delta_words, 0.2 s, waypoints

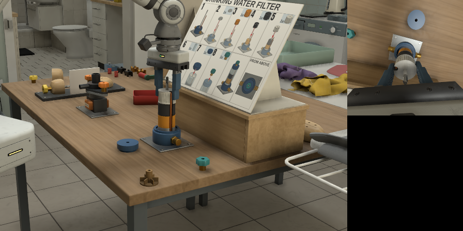R -13 351 1326, -1 100 0, -78 -1 63, 48. Base. Camera 496, 0 30 95, 100 -1 0

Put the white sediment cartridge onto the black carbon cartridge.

R right 0 open 21 B500500500
